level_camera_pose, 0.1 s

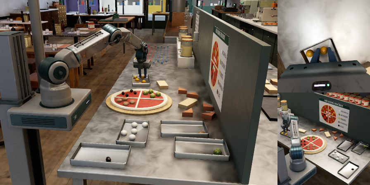R 30 538 1855, 8 97 24, 95 0 -30, 26. Base. Camera 564, 0 34 94, 100 0 0
R508635714508597524595500470026 B500500500

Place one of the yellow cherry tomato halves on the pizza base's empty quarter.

R508626711508597525595500470024
